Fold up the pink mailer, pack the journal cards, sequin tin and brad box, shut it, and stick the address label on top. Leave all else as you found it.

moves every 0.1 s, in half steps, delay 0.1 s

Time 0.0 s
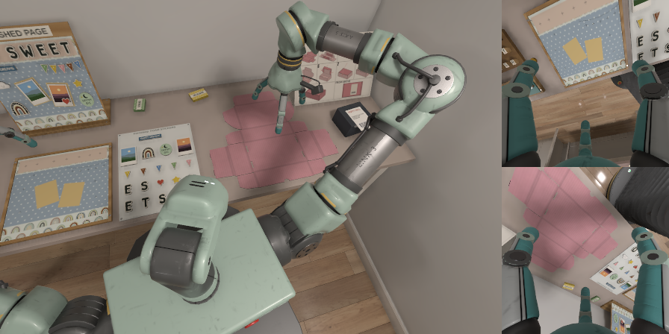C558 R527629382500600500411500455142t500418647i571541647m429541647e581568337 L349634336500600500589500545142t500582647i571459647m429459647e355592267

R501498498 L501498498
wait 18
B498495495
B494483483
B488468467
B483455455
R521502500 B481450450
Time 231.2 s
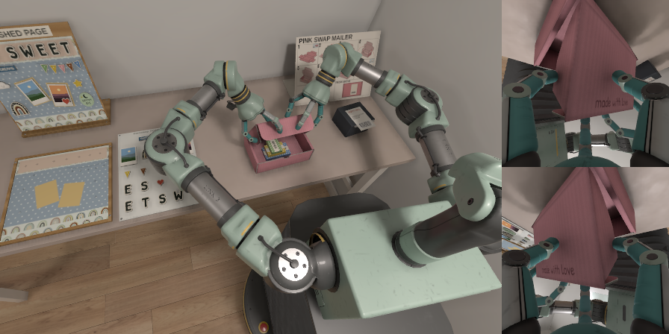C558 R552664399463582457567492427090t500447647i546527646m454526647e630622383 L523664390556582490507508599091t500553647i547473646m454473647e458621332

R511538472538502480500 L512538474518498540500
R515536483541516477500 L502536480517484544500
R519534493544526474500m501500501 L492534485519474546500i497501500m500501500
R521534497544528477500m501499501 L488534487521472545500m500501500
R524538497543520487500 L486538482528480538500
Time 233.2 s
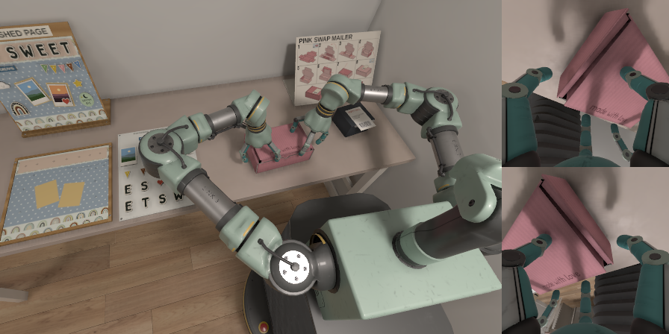C558 R561682394482598493565507425109t500436646i553531647m446532647e640622383 L519682380519598505504494600113t500566646i555468647m444469647e456619330

R507510495490498496500t500492499i506503500m495503500 L499510492493502496500t500506500i504498500m497497500
R505512497t500493499 L501510493493502496500
Rt500494499 L501508496493502496500
R503508497494500498500i501501500
hold
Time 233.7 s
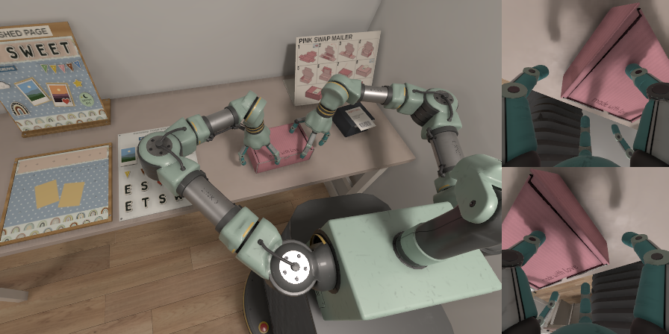C558 R562683393483598489567503425123t500428646i559534647m441534647e640622383 L519683378521598503505496600123t500573646i559466647m441466647e455620329

Rt500498500 Lt500499500
Rt500499501
Rt500500501 Lt500498501
R503480500t500511501i493496500m506496499 L501482498t500489501i493504500m507504500
R506434502t500514501i490494500m509495500 L501442498495500496500t500485501i490506500m510506500
R523390507497500495500t500514501i490494500m509494500 L513408501499500492500i490506500m510506500
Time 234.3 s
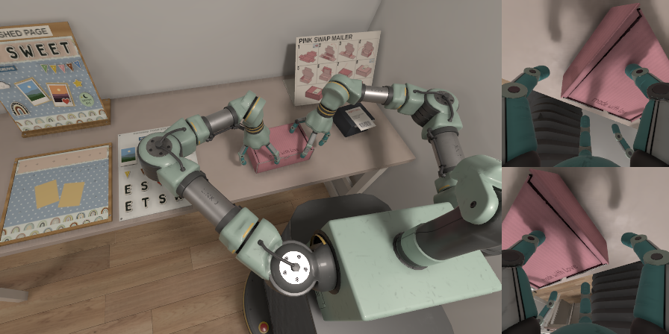C558 R562682393483598488566503425116t500431647i556532647m444532647e641622383 L518683378522598502505497600115t500568646i556468647m445468647e455620329

R543358514502500494500t500508500i490494500m510494500 L532386506505500488500t500492500i490506500m510506500e511452502
R569356518506500490500t500505500i490494500m510494500 L560402513510502482500t500496500i490506500m510506500e521464516
R584362526509500489500t500505500i496498500m509495500 L592432525511502478500t500496500i490506500m510506500
R591368532508500488500t500507500i496498500m504498500 L614462536512502474500t500493500i490506500m510506500
R592370535508500488500t500508500i497498500m503499500 L626482541514500472500t500491500i489506500m510506500
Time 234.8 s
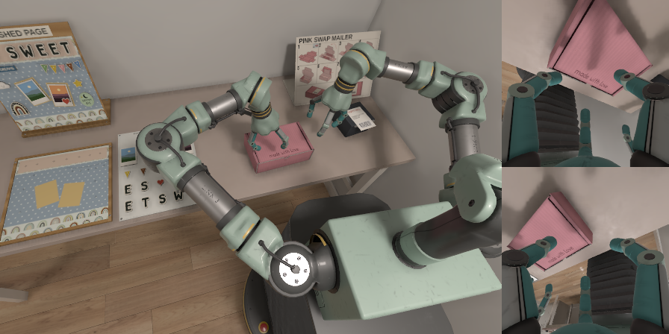C558 R572657397488599491567501425086t500445647i543525647m458524647e645606379 L528665381532595506505492600082t500555647i540477647m460477647e457613329

R592370535509500487500t500498500i498499500m502499500 L629488544517500472500t500491500i489506500m510506500
R590368534511500488500t500506499i487493498m512493498 L629490541518500470500t500489500i489506500m511506500
R591368532511500488500t500503500i499499500m500499500 L629488541518500470500t500488500i489506500m511506500
R591368532511500488500t500505500 L627490540518500470500t500488500i495503500m509506500
R575390526509500489500t500502500 L629490541517500472500t500488500i495503500m505503500
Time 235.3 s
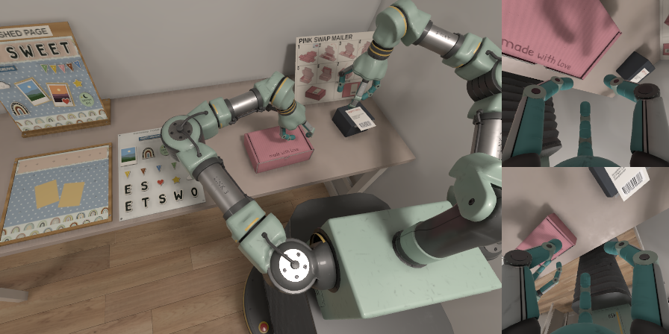C558 R591632405496600497567501425072t500452647i536521646m464521646e652587370 L554663391549586515503481598047t500538647i524486647m476486647e466618340

R549428517 L629490541517500472500t500487500i496502500m503502500
Ri501501500 L629490541517500472500t500496499i493504498m506504498
Rm500501500 L629492541519500472500t500489495i483510492m516509492
L628492543519500472500t500496499i497502499m503502499
L629490541519500472500t500491498i493504497m507504497
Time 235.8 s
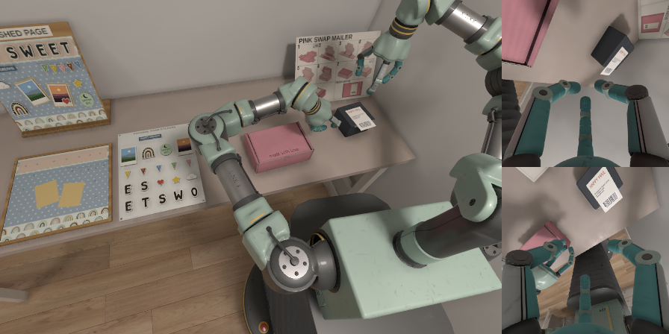C558 R599620408499600500567501425076t500454647i540523647m460523647e652578364 L580661400564573524499470595017t500522644i512493643m488493643e479626351

L627492540519498472500t500502503i509495504m491495504
L627496540519498472500t500503502
L613512535517498475500e580556527
L591530529511500481500m497498501
L562558520508500488500
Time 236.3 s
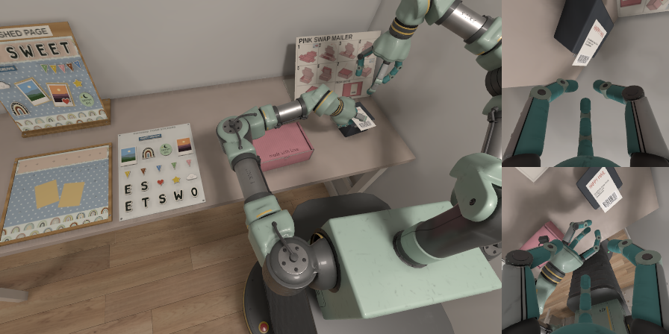C558 R599620408500600500567501425076t500454647i540523647m460523647e652578364 L605661408576557532492460591029t500523646i519489646m481489646e496636359

L540584512
L523586504
L510566501
L504536498
hold
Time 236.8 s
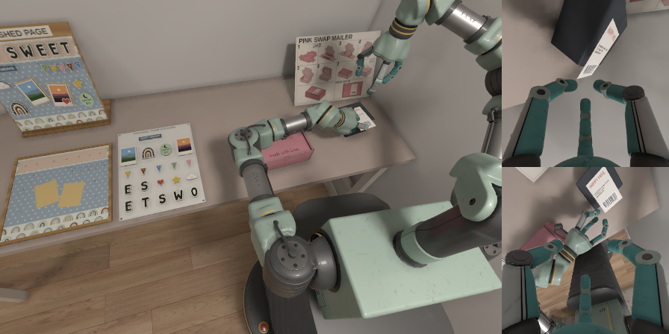C558 R599620408500600500567501425076t500454647i540523647m460523647e652578364 L612675411578553533490458590030t500523646i520489647m480489646e503648359

hold
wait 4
R496498499 L495496496
hold
hold
hold
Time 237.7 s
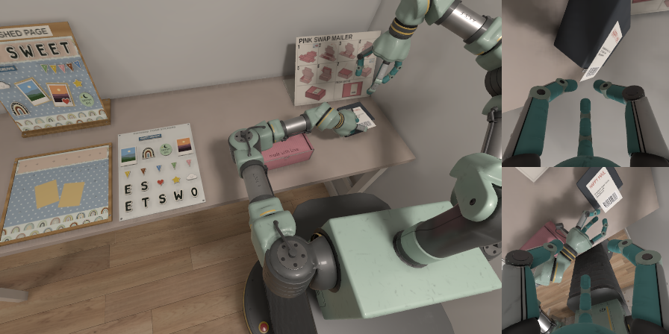C558 R599620408499600500567501425076t500454647i540523647m460523647e652578365 L612677411578553534490458590030t500523646i520489647m480489646e503649359

hold
L518518510
L534534522
L547536525
L544522523
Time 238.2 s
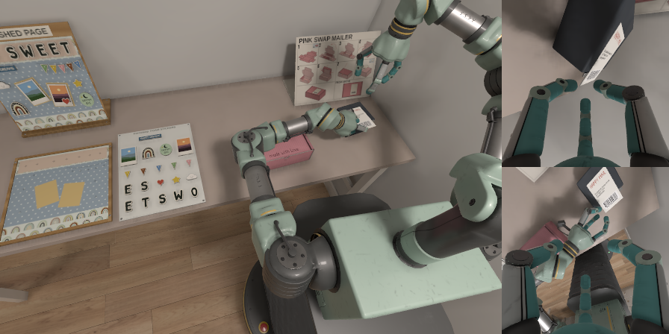C558 R598620408500600500567500425076t500454647i540523647m460523647e652578365 L615680413578553533490458590030t500523646i520489647m480489646e506651359

L541506517
L533500513t500496500i496502500m503502500
R497496495 L525498508t500495500m504502500
L511498502t500495500i495503500m504502500
Lt500495500i495503500m504502500
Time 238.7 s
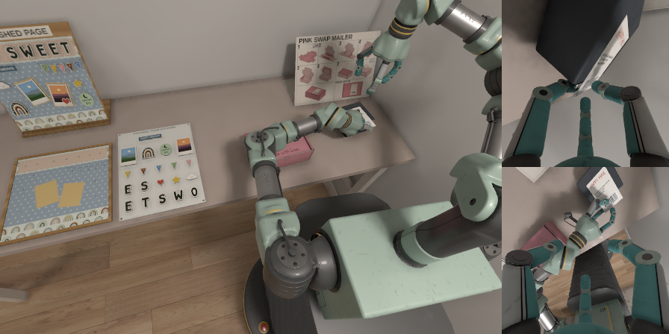C558 R599620408499600500567501425076t500454647i540523647m460523647e652578365 L622682417578553533490458590023t500519647i517490647m483490647e515652361

L497500497t500495500i495503500m504502500
Lt500495500i495503500m504503500
Lt500495500i495503500m504503500
Lt500495500i495503500m505503500
Lt500495500i495503500m505502500
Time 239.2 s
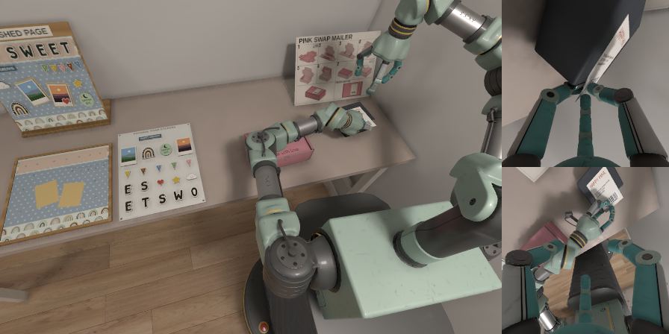C558 R598620408499600500567501425076t500454647i540523647m460523647e652578365 L622682417578553533490458590008t500511647i510494647m489494647e516652361

Lt500495500i495503500m505502500
Lt500494500i497502499m505503500
L503478487t500497498i495503497m504502498
L510446474t500494496i491506494m507504495
L512412465t500492495i488507492m509505493
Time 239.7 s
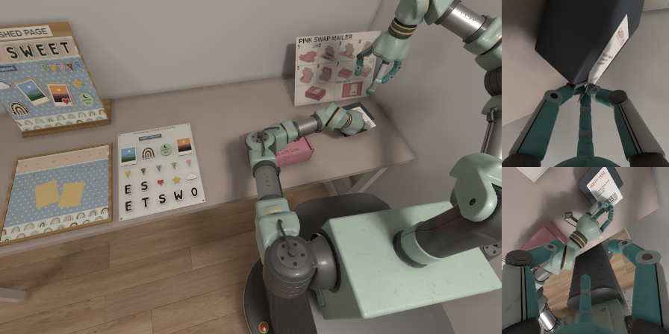C558 R598620408499600500567501425076t500454647i540523647m460523647e652578365 L622681416578553534490458590001t500508647i509496648m493497647e516652361

L509388465t500492495i486505492m509505494
L487394473t500495497i490504494m507503496
L459418474e453450499
L427450471e424468489
L401474464500502500500
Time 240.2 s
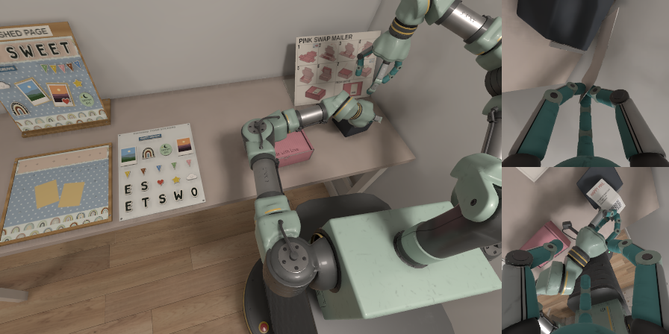C558 R599620408499600500567501425076t500454647i540523647m460523647e652578364 L622664411578553534490458590000t500507646i508497647m494497646e513641362

L387488459500504500500
L380494458
L378498457500504500500
L380498458500504500500t500493496i488505493m508504495
R486516495500498497500t500508500i493496500m507496500 L379498455t500495497i490504495m506503496
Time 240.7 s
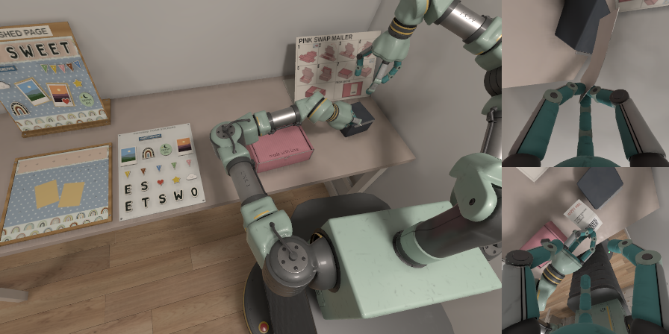C558 R598620408499600500567501425076t500454647i540523647m460523647e652578365 L598661404578553533491457590000t500507646i508497647m494497646e492640357

R458550493500496497500t500512500i490494500m510494500 L381498457500504500500t500494497i489505494m507504496
R431586490501492496500t500508500i493496500m507496500 L380498458500504500500t500495498i490504495
R414606489501490496500t500508498i489494497m510494497 L378498460500504500500
R410612487503490497500t500503500i497498500m503498500 L378500460500504500500t500495497m507503496e408504422
R411612486501490498500t500508498i491495497m509494497 L381500457500504500500e412502418
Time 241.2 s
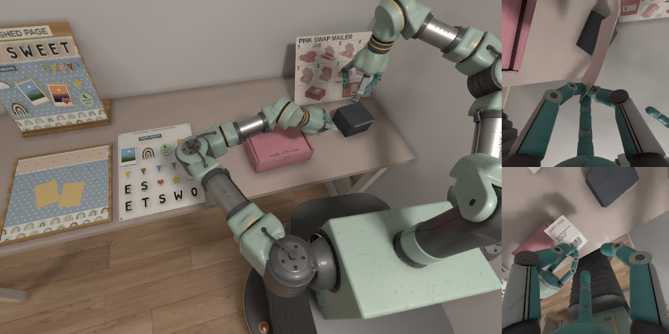C558 R588633407502600500569499428050t500466646i528516646m472516646e648583369 L575662396579553531493457590000t500507646i508497647m494497646e470641344

R413612484501490498500t500516495i482490493m518489493 L381498457500504500500e416500413
R413614484501490498500t500499501i502501501m498501501 L381498457500504500500
R411614486501490496500 L388500461
R411614486503492497500 L401502464500504500500
R427594489501492498500 L426514472
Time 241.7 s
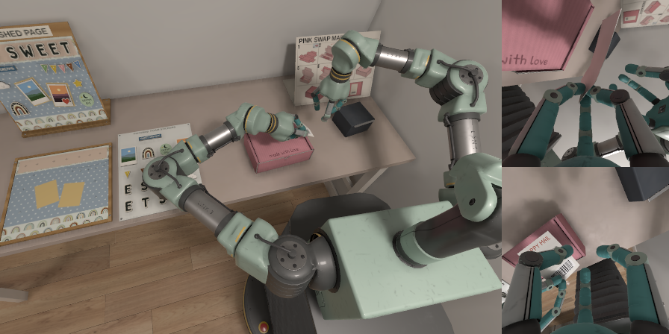C558 R571656405504600501574498433044t500469646i526515646m474515646e635596377 L551662388580553529495457590000t500507646i508497647m494497646e453642326

R454560492 L453532480
L480538490
L494530495
R503498497500500500500 L501518498
R503498497 L501506498
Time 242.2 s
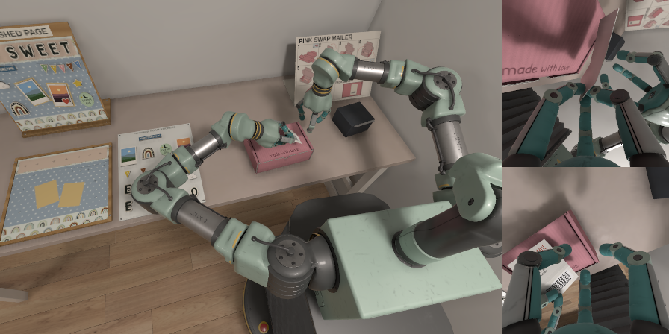C558 R563666404505600502576498435049t500468647i528516646m472516647e627603379 L543667385580553528496457590000t500507646i508497647m494497646e448645318

hold
L501498498
hold
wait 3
R506496500 L506498500
hold
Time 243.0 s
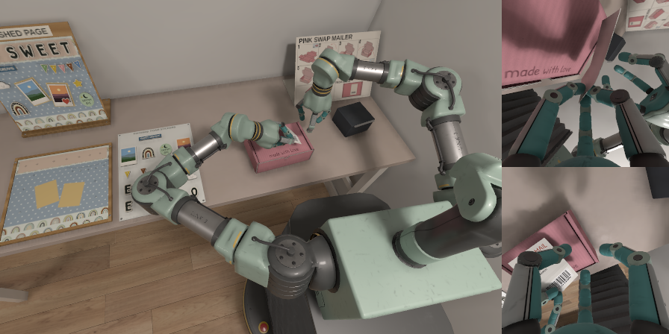C558 R563666404505600502576497435049t500468647i528516646m472516647e626603379 L542668385580553528496457590000t500507646i508497647m494497646e448645317

hold
L504496498
hold
R503498497
hold
R498502496 L503504497500502500500
R485510492 L501518498500504500500
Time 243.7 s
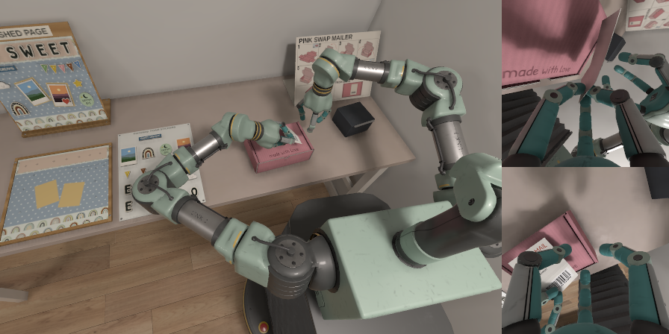C558 R563666404505600502576497435049t500468647i528516646m472516647e627603379 L543668385580553528496457590000t500507646i508497647m494497646e448645318

R472520486 L498532499500508500500
R462528483 L497536497
R459532483 L497534497498504506500
R464532484 L498530496494502516500
R469532486 L498524496491500529500
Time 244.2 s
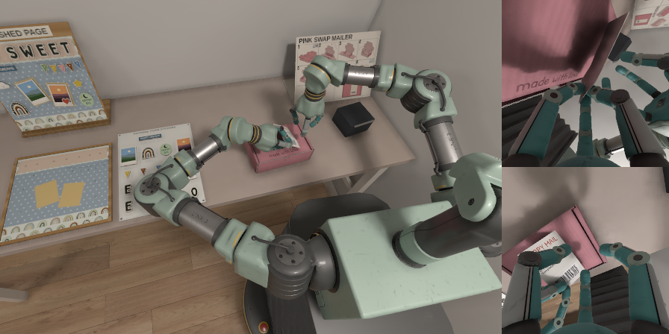C558 R557671402505600502576497435049t500468647i528516646m472516647e622606380 L542674385580554525500458591000t500507646i508497647m494497646e449648317

R478538489 L495520496488500538500
R485542492 L495516496488500538500
R491542495 L497510497492500527500
R495538496
R500530497
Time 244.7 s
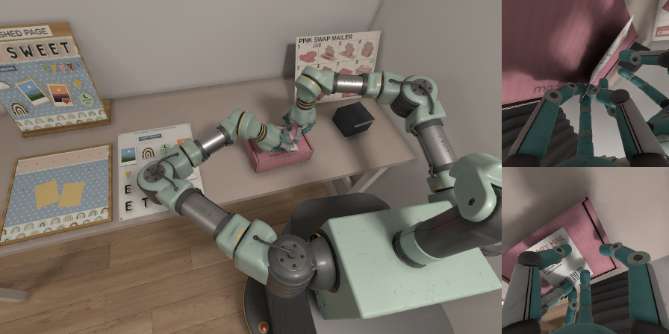C558 R553679401505600502576497435049t500468647i528516646m472516647e617611380 L541679385567571521508465593000t500507646i508497647m494497646e451641323

R503524497
hold
Rt500498500
hold
Lt500493497i488505493m508504495
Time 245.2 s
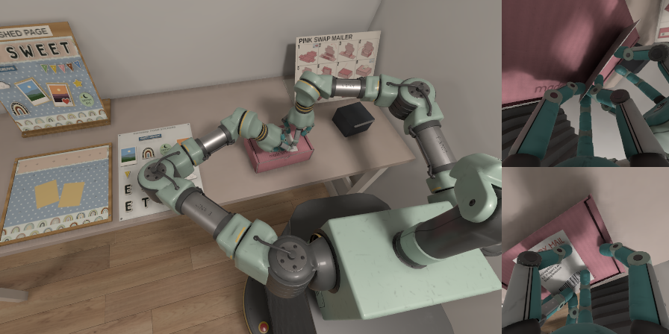C558 R552682400504600502576498435049t500469646i528516646m471516646e617614381 L541679385566572520509465593000t500507646i508497647m494497646e451641324

Rt500497501m500501500 Lt500495497i490504494m506503496
hold
L501496498t500497498i493503496m504502498
Rt500496502 Lt500503500i500498498m498498500
Lt500509501i505495500m493495501
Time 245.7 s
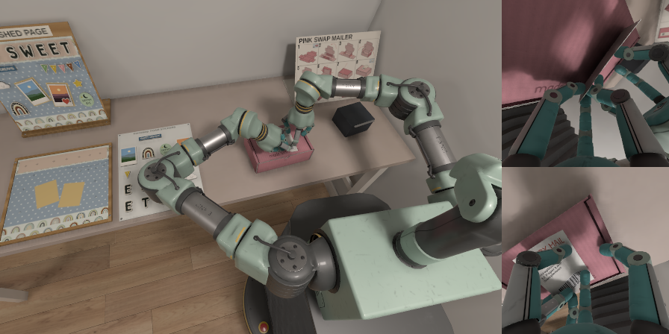C558 R552682401504600502576498435049t500468646i528516646m471516646e617614381 L541679385566572520509465593000t500507646i508497647m494497645e451641324

Lt500509501i506494500m492495501
Rm500502501 Li505495500
Rt500495502 Li503495499
hold
hold
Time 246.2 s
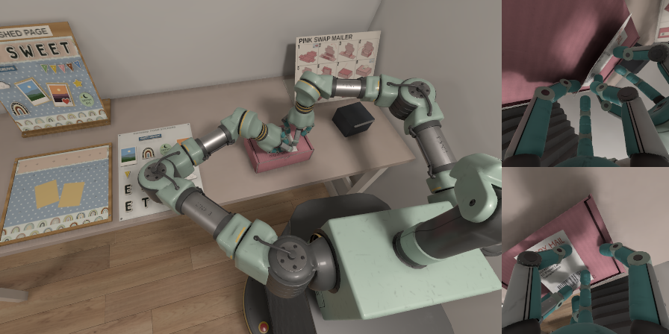C558 R552682400504600502576499435049t500469646i528516646m471517647e618614381 L541679385567572520509465593019t500517647i516492647m486492646e451641324

Rt500494502
Rm500501500 Li498498500
L501496498
Rt500494502 Li497498500
Rt500493502m500499500 L487494494
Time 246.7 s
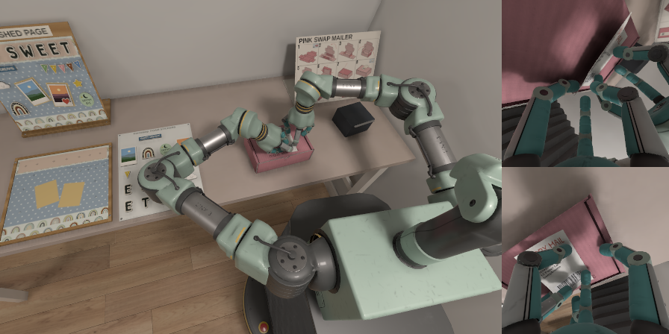C558 R552682400504600502576499435049t500468646i528516646m472518647e618614381 L541679385567572520509465593020t500517647i517491647m485491647e451641324

L468494488t500497500i497500500m502501500
L449494485501498498500t500497499i498503499m503502499
Rt500493502 L438494486502498494500t500498500i499502500m501501500
L435494489504496490500t500498499i498503499m502502499
L433494492503496487500t500500501i500501500m500500501
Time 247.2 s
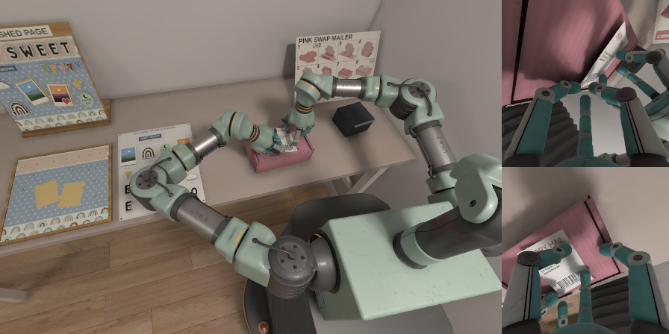C558 R552682400504600503576499435049t500468646i528516646m471517647e618614381 L533678383567571521507465593014t500514646i514491646m487493646e448640319

Rt500492502 L434494493505496486500t500498499i498502499m503501499
L434496493505496486500t500501500i499500500m500500501
L444496494505496488500
L456500496504498490500i500500501
L473512498
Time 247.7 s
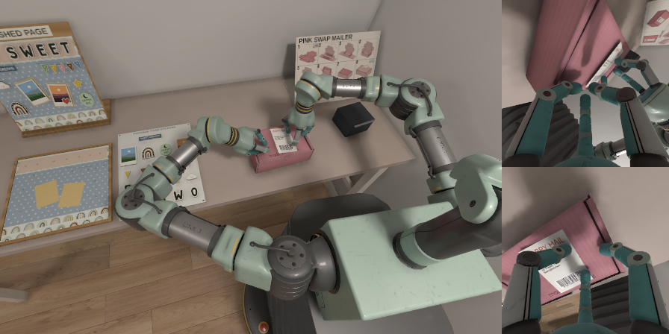C558 R552682400504600503576499435050t500468646i528516646m471517647e618614381 L520677381573563525501461592013t500515646i512492646m488493647e442643307

L486526498501500496500
R487508494 L494526498
R469508486 L498518499
R451508481t500492503 Li506498502
R440508477 Li508496503
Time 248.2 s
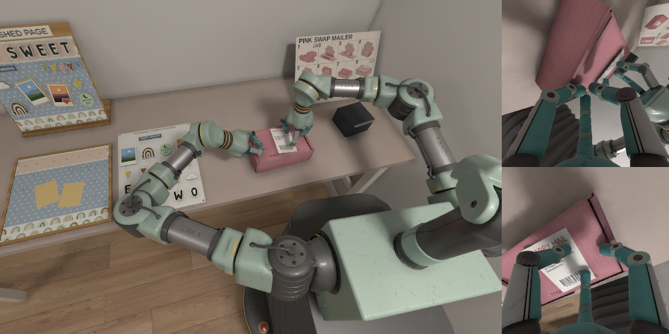C558 R550682400504600503576499435050t500467646i528516646m472517647e616614381 L517680381574561526500460592008t500515646i506496644m488493647e441644303

R436508473 Li510495504
R436510473t500490502 Li512495505
R446510492t500489502 Li514494505
R461506517 Li515493506
R495506530 Li517493506
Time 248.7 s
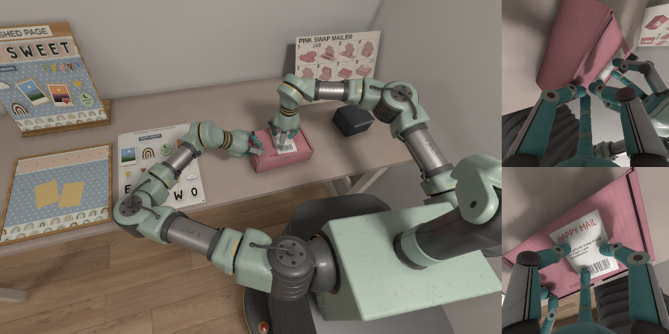C558 R539682396504600503576499435050t500466647i528516646m471517647e605614378 L517680381574561526500460592008t500515646i505496643m488493647e441644303

R526506534t500492502 Li518493506
R553508531 Li518492506
R568508528 Li518492506
R573510526t500498501e556510518 Li519492506
R574508525t500501500 Li519492506e502502504
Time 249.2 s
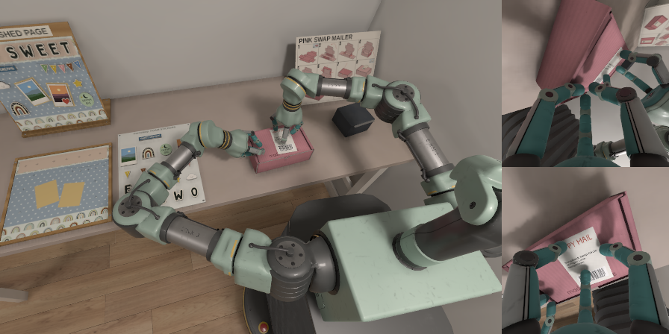C558 R543681402503600503576499436055t500459648i528516646m471517647e607614378 L517680381574561527500460592010t500515646i509495645m488493647e441644303

R558498519t500504500 Li520491506
R537484509t500505500
R500482482t500506499 Li521491507
R464484450t500505499 Li522491507
R437494423
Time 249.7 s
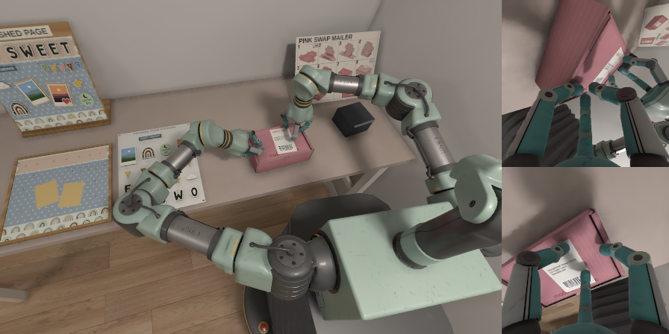C558 R551680405504600502576498435052t500464648i528516646m472517647e615614380 L517680382574562526500461592011t500515646i509493645m488493647e441644303

R429500414 Li523492506
R443510431
R469520460 Li523491506
R505522488
R536516508 Li524491506
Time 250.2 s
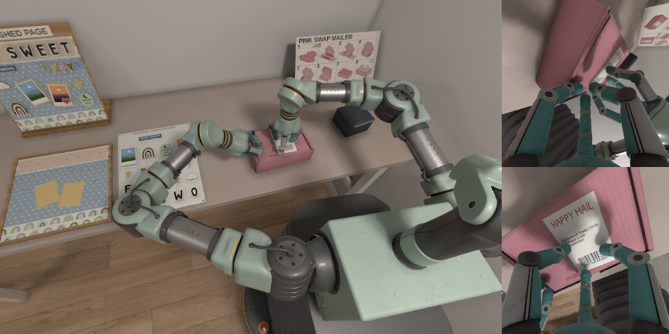C558 R539681391505600502576497435050t500467647i528516646m471517647e606614378 L517680381574562526500460592012t500515646i510494646m488493647e441644303

R558508516
R568508522 Li525490506
R570508524
R567506524
R555506519
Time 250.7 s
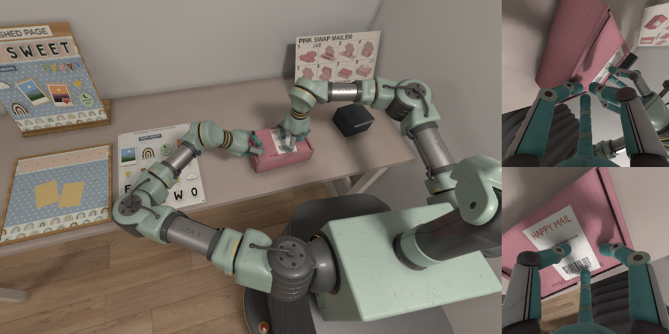C558 R549682394504600503576499435050t500467647i528516646m471517647e614614380 L517679381574562526500460592012t500515646i511494646m488493647e441644303

R539506513 Li525489506
hold
Li526489506
hold
hold
L506492500
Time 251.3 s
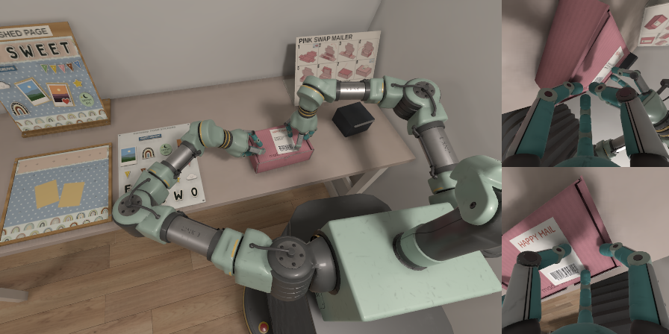C558 R554682396504600503576499435050t500467647i528516646m471517647e620614381 L517679381574562526500460592012t500515646i511494646m488493647e441644304

R507504501 L503468497
R507488501 L495434488i526489506
R508464499t500499500 L483406471t500504500i523489502m496498499
R521428494 L467392450t500513500i520488497m489493499
R536396489 L456392432t500517501i500497496m484491500
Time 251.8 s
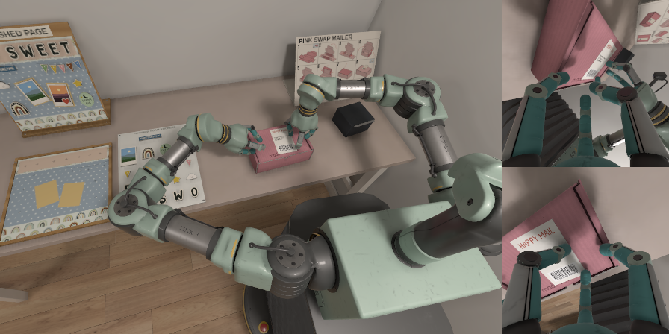C558 R555681397505600502576498435050t500467647i528516646m471517647e621613381 L516672380574562526500461592030t500516646i535484652m487493647e440641302

R561386482 L444402419t500513500i491502496
R581392478t500501500 L442416417i488504497
R592408477 L458442439i492503499
R594422478 L478468465
R574446482 Li498501500
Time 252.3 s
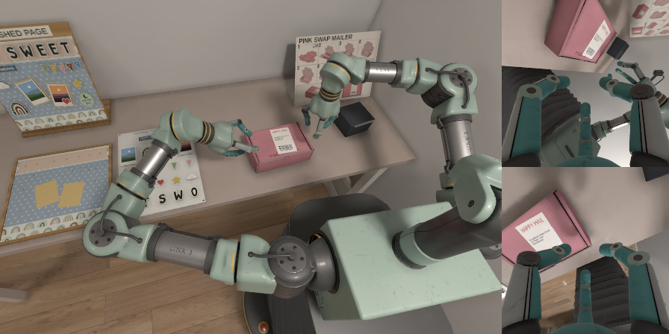C558 R567660393505600502576498435050t500467647i528516646m471517647e632599378 L505653366574561527500460592051t500533646i530483647m471484647e436633287

R547466488 L500496497
R522484493
hold
hold
hold
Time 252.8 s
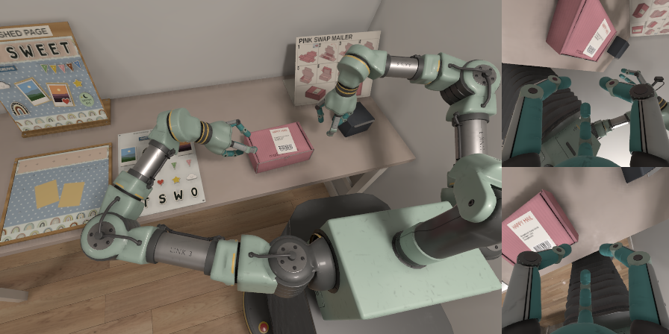C558 R575654391505600502576497435050t500467647i528516646m471517647e641594376 L504653365575561526500461592050t500533646i529483647m471484647e436632286

hold
R504498498
hold
hold
hold
